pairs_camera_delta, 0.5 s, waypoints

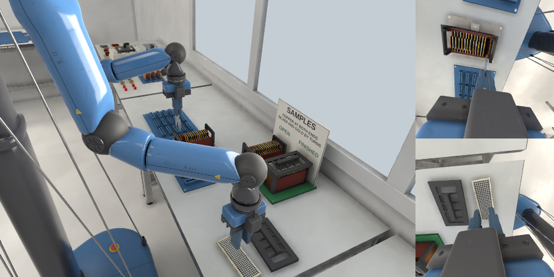R 83 254 709, -2 84 54, -86 27 -44, 20. L -117 -104 1089, -2 84 55, -91 21 -36, 1. Base. Camera 1478, 2 -84 -54

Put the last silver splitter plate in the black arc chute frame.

R: position x=+0 y=+0 z=+0 | L: position x=+19 y=+38 z=-20 rotation rx=-0.3 ry=+0.1 rz=-0.2 grip=-1 | base forward=+0 left=+0 turn_left=+0.0
